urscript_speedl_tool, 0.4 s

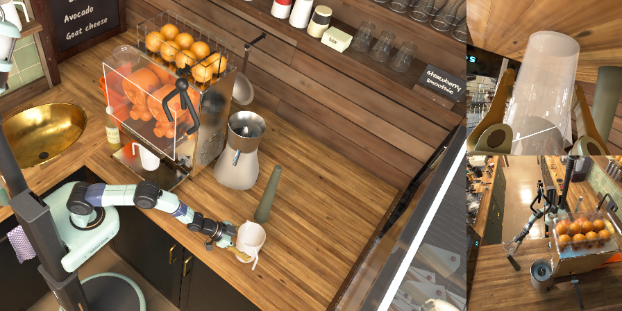R 227 1284 680, 88 47 -7, 8 0 100, 97. Camera 2264, 10 76 65, 99 -13 0

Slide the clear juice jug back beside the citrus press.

speedl(in_tool([0.031, 0.231, -0.058, -0.39, -0.01, -0.20]), a=5)
rq_move(31)
